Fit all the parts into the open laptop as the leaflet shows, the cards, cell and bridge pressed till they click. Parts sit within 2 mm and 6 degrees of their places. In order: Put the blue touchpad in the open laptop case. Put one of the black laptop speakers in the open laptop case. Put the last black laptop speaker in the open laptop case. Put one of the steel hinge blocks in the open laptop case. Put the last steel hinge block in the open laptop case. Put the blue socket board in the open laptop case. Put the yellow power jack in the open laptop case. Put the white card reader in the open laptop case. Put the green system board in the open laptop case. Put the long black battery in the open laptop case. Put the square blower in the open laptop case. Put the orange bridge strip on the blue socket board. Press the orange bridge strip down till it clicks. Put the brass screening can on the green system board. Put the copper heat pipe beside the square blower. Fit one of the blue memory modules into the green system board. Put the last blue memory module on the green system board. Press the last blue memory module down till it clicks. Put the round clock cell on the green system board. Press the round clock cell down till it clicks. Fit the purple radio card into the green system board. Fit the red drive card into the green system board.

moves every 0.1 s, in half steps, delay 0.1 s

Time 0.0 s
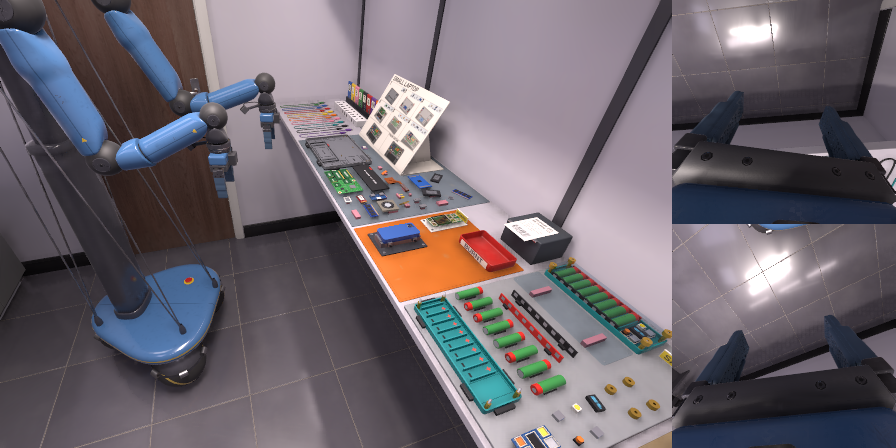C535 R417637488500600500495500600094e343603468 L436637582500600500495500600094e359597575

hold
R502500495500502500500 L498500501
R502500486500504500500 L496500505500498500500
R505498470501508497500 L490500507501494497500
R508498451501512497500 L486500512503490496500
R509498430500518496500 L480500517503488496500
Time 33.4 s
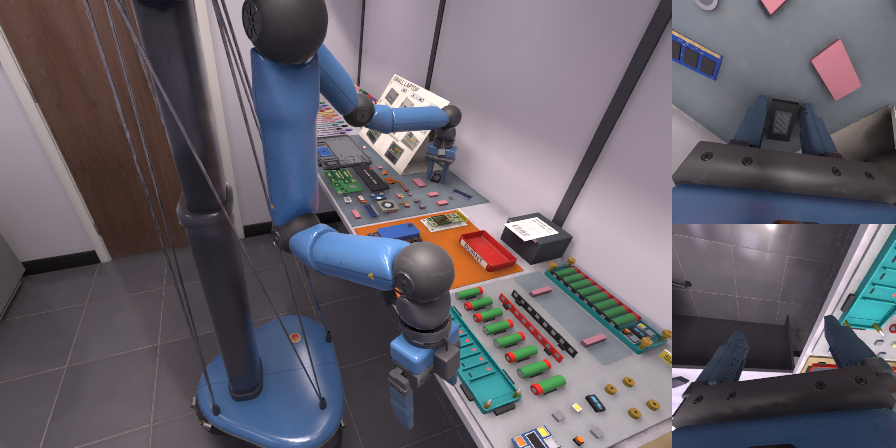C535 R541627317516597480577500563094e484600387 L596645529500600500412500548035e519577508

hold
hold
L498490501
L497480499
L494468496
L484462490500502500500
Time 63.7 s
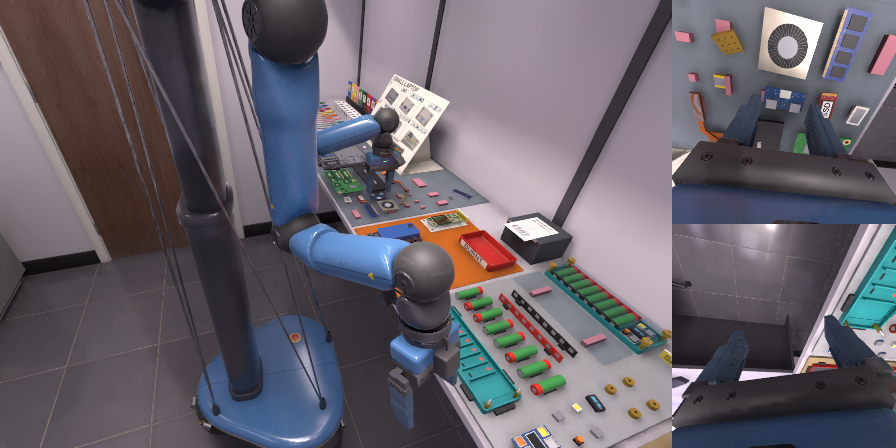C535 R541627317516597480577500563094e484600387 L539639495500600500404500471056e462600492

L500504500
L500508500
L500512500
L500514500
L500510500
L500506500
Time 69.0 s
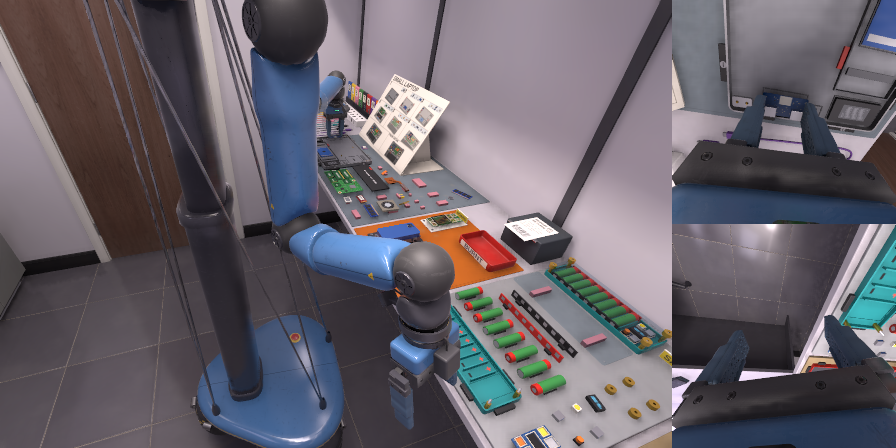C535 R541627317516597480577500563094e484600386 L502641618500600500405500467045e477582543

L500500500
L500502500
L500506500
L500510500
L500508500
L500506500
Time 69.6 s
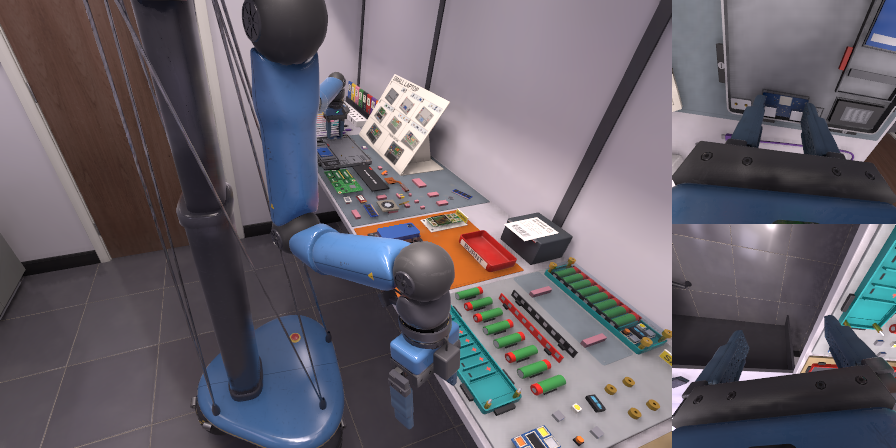C535 R541627317516597480577500563094e484600387 L502643618500600500405500467045e477582543

L500504500
L500504500
hold
L500502500
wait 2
L499502498500500500504
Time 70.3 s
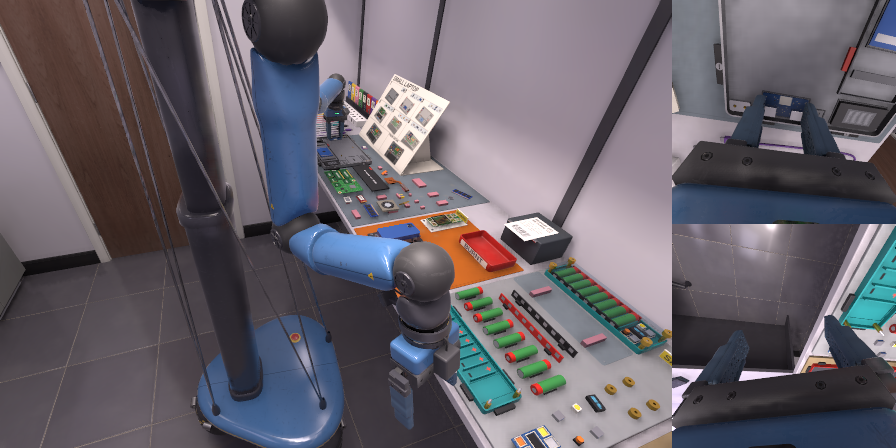C535 R541627317516597480577500563094e484600387 L502644619500600500405500467045e478582543

hold
hold
L500500500
hold
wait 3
L500490500
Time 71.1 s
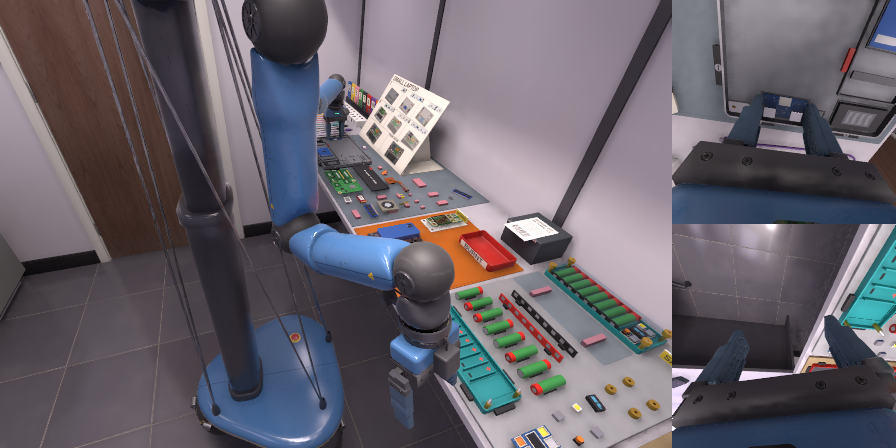C535 R541627317516597480577500563094e484600387 L502644618500600500405500467049e477582542

L501478497
L507472487500506500500
L513470473500512500477
L521480453500518500500
L530492435500524500500
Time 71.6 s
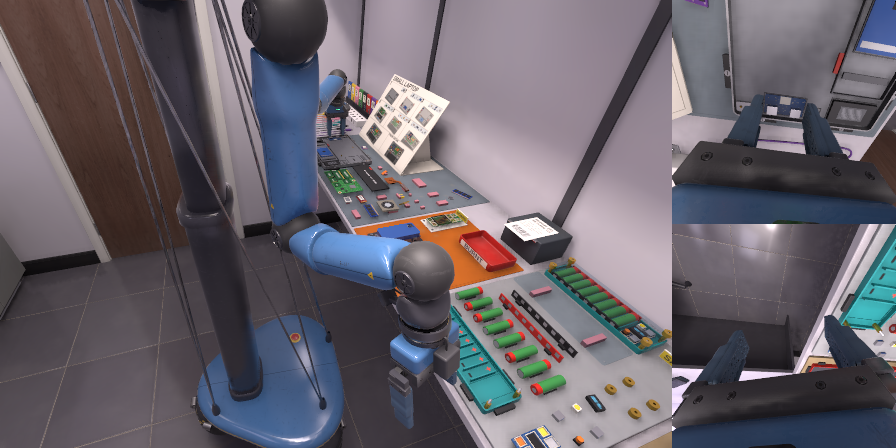C535 R541627317516597480577500563094e484600387 L504638616500600500404500472049e478584540

L540498421500530500500
L547500411500534500500
L547500407498536501500
L546500405498536501500
L547502407500536500500
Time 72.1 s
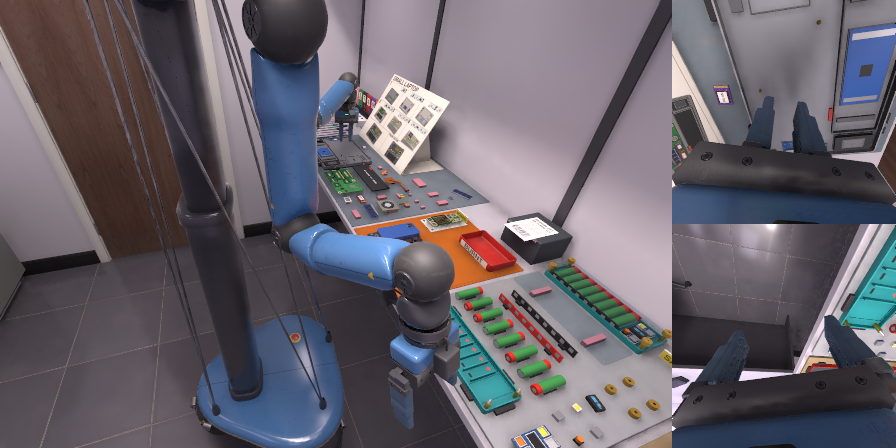C535 R541627317516597480577500563094e484600387 L516637591500600500400500504026e478593520

L547502407499536498500
L547500407497536499500
L547500407498536501500
L547500407500536500500
L547500407499536498500
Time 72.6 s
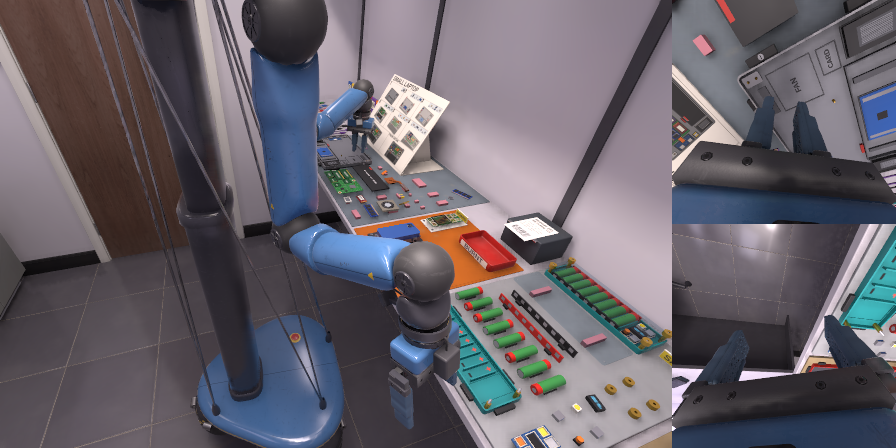C535 R541627317516597480577500563094e484600387 L528637567500600500406500535026e476597509

L547500407497536499500
L547500407498536501500
L548500406500536500500
L548500406499536498500
L547500407497536499500
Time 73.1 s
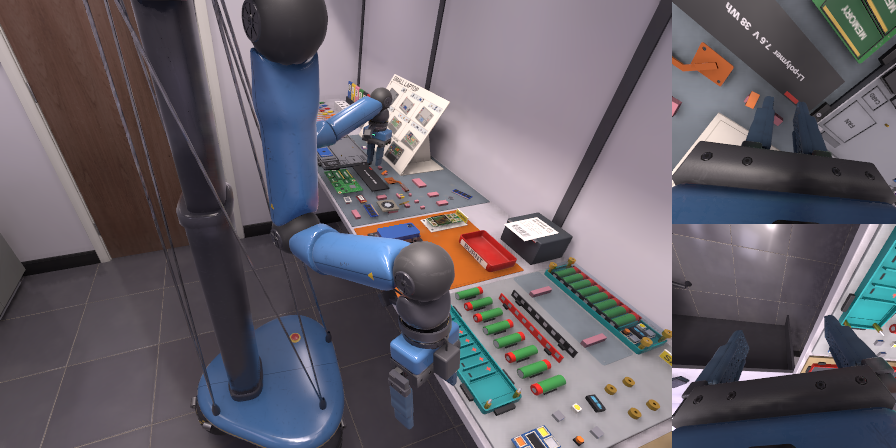C535 R541627317516597480577500563094e484600387 L541637541500600501424499565026e475598500

L547500407498536501500
L548500406500536500500
L547500408499536498500
L545500412497534499500
L540500421498530501500
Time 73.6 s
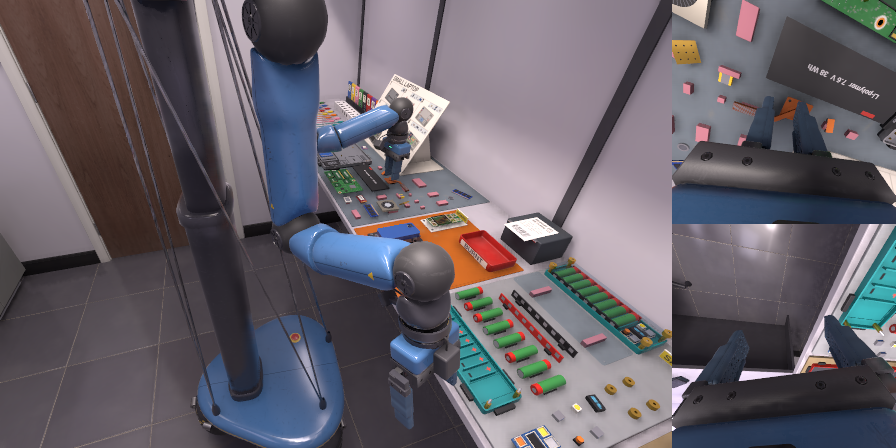C535 R541627317516597480577500563094e484600387 L554637515500600501451499587026e479598496

L533506438500524500500
L523514457499518498500
L512516476
L506512490497504499500
L501506497
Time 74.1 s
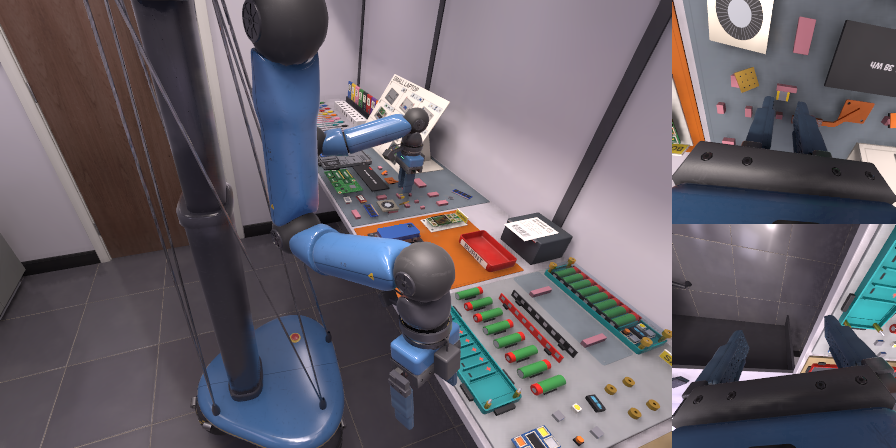C535 R541627317516597480577500563094e484600387 L562640499500600500470500595026e484597494

L500502500500500500500
hold
hold
L500504500
L498508501
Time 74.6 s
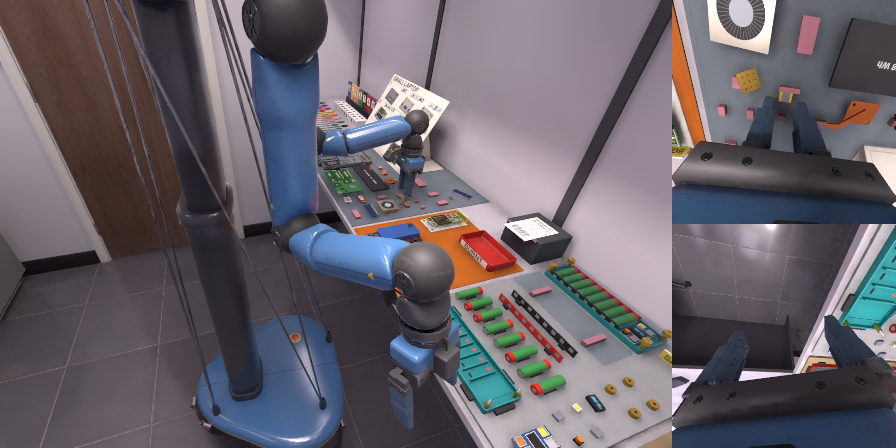C535 R541627317516597480577500563094e484600387 L562641499500600500471500596026e484597494

L498512501
L500514500
L500512500
L500506500
L500504500
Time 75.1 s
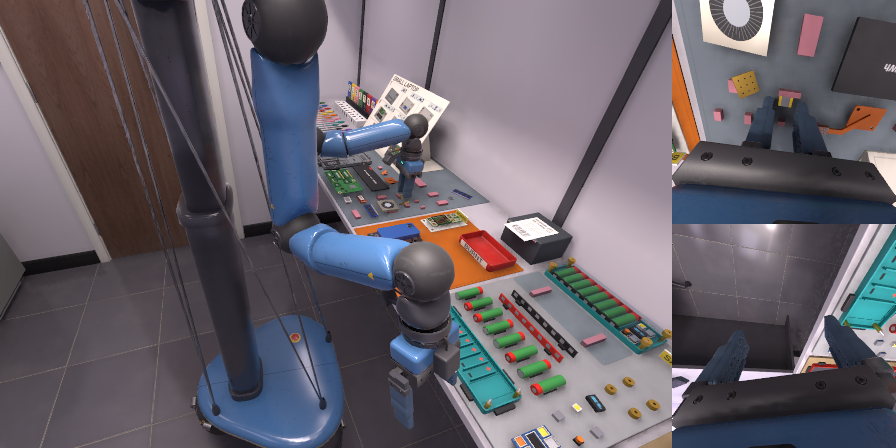C535 R541627317516597480577500563094e484600387 L562644499500600500471500596026e483597494

L500504500
L500504500
L500504500
hold
hold
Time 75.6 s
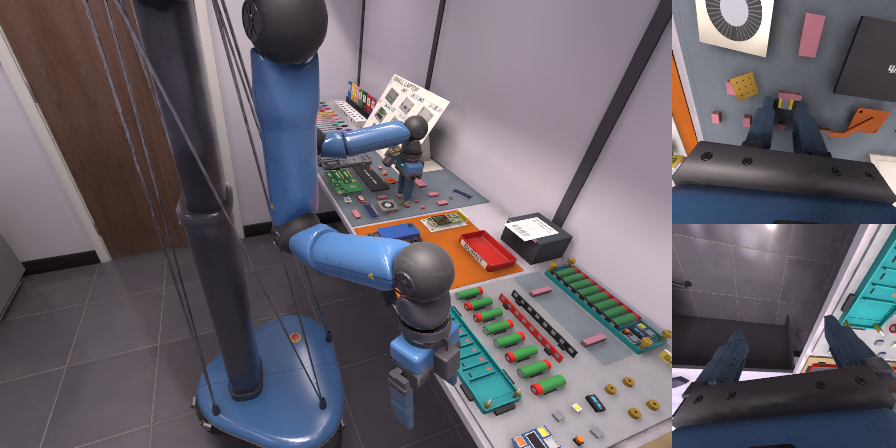C535 R541627317516597480577500563094e484600387 L562645499500600500471500596026e483597493

L500498500500500500487
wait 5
L500500500
hold
hold
L500492500
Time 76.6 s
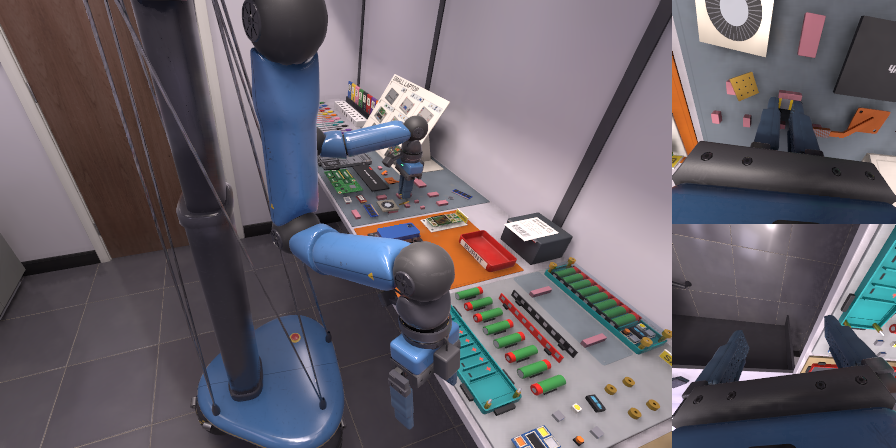C535 R541627317516597480577500563094e484600387 L562645499500600500471500596015e483597494

L498480501
L496468506
L491464514
L483472529
L474486545
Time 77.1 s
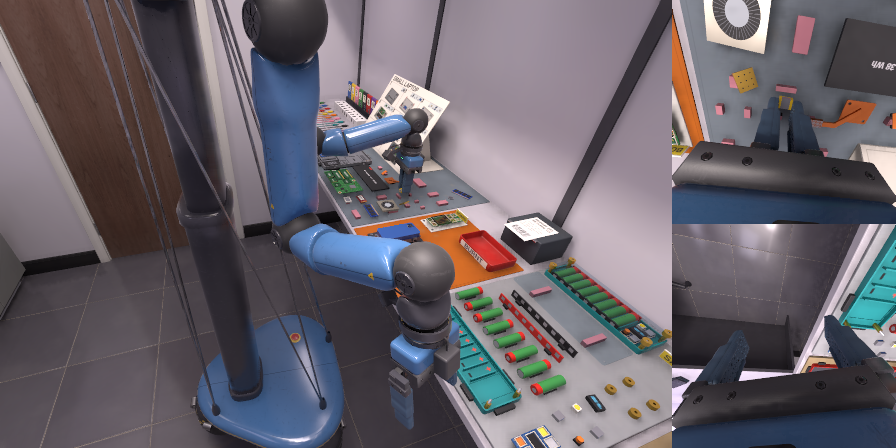C535 R541627317516597480577500563094e484600387 L561639501500600500471500596015e483597494

L463494564
L454498577500498500500
L450500586
L448502587
L448500587
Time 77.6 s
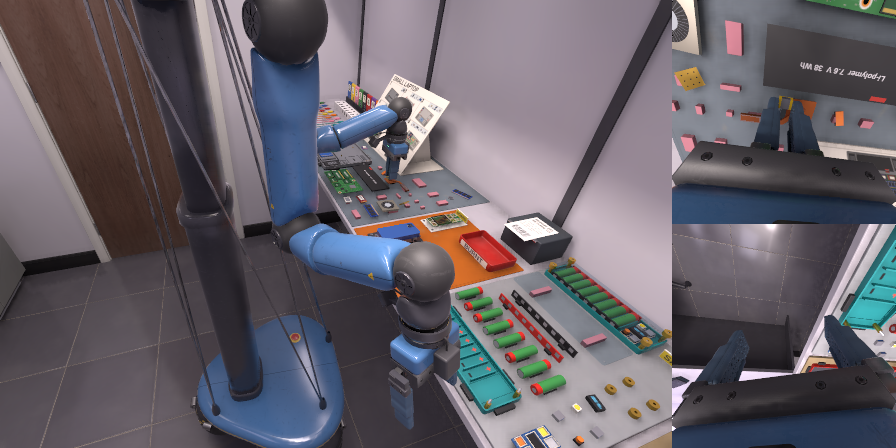C535 R541627317516597480577500563094e484600386 L549637521501600499470501595015e475598497

L448500587
L449500589
L449500589
L449500589503498501500
L450500591
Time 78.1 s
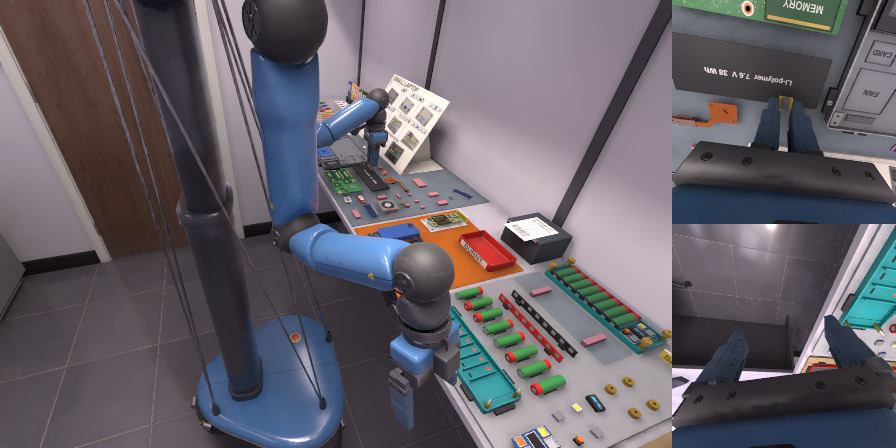C535 R541627317516597480577500563094e484600386 L536637543501600499470501595015e472599500

L450498591
L449500589
L449500589
L449500589
L450498591501498502500
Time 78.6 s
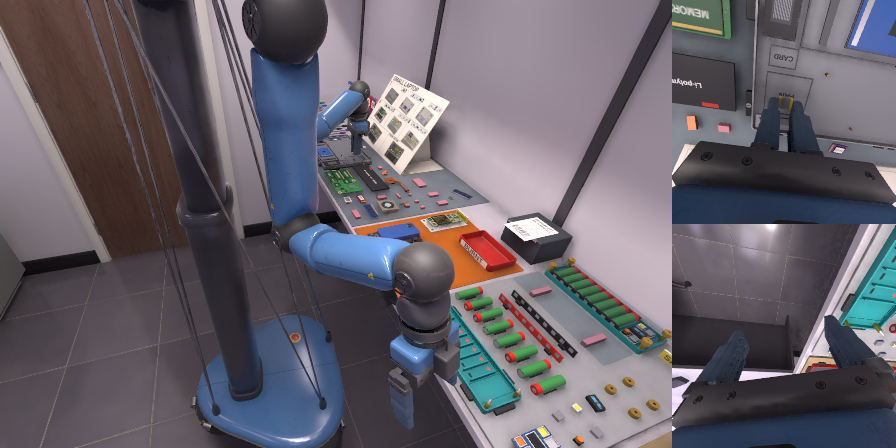C535 R541627317516597480577500563094e484600386 L522637568501600500469501595015e473597507

L448498592
L447500590
L448500587
L451498588
L451498588
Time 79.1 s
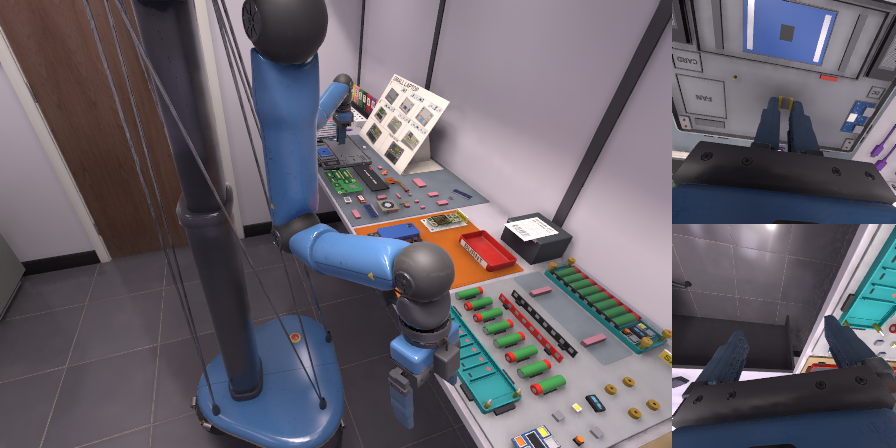C535 R541627317516597480577500563094e484600386 L507637593500600499468501595015e475594522

L452500581
L457500574502498499500
L468504557
L477510539
L489512522
